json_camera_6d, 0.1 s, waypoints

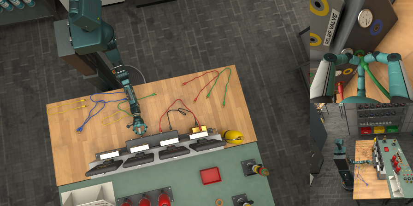R -111 259 1407, 19 92 35, -11 -33 94, 13, tips 0 -11 133, 14 8 136, -15 9 136. Base. Camera 1482, 0 -14 -99
{"arm": {"position": [-0.111, 0.259, 1.407], "rotation": [-0.977, 0.212, -0.039, -0.110, -0.333, 0.936], "gripper": 0.013, "thumb": [0.000, -0.011, 0.133], "index": [0.014, 0.008, 0.136], "middle": [-0.015, 0.009, 0.136]}, "base": [0.000, 0.000, 0.000]}

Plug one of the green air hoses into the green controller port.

{"arm": {"position": [-0.110, 0.264, 1.405], "rotation": [-0.976, 0.212, -0.038, -0.110, -0.336, 0.935], "gripper": 0.001, "thumb": [0.000, -0.009, 0.133], "index": [-0.007, 0.003, 0.121], "middle": [0.006, 0.003, 0.121]}, "base": [0.000, 0.000, 0.000]}
